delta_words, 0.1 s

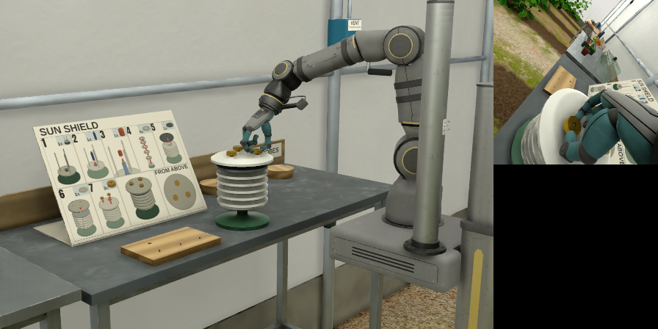R 24 329 1583, 1 100 0, -84 1 -54, 11, tips 14 22 90, 15 55 91, 6 36 59. Base. Camera 1355, 0 22 98, 100 0 0

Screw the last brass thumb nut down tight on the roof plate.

R right 3 away 1 cw 31 close 11t501506499i501492498m500500499 B500500500
